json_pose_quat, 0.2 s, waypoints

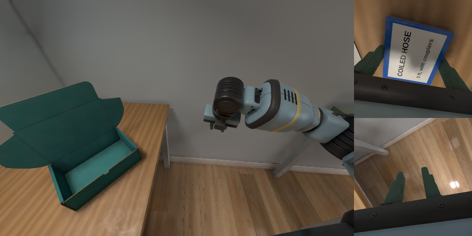R 526 -223 952, 31 -18 -93, -46 -89 2, 32. L 107 714 822, -1 -1 -100, 46 89 -1, 99. Base. Head -8 42. Camera 193 -11 1327, 74 -10 -67, -14 -99 0
{"right": {"position": [0.526, -0.223, 0.952], "rotation": [0.051, 0.956, -0.233, 0.173], "gripper": 0.032}, "left": {"position": [0.107, 0.714, 0.822], "rotation": [0.004, -0.235, -0.972, 0.005], "gripper": 0.099}, "base": [0.000, 0.000, 0.000], "head": [-0.139, 0.733]}

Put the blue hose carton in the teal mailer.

{"right": {"rotation": [0.048, 0.956, -0.234, 0.171]}, "left": {"position": [0.167, 0.695, 0.877], "rotation": [0.005, -0.134, -0.990, 0.038], "gripper": 0.096}, "head": [-0.140, 0.733]}
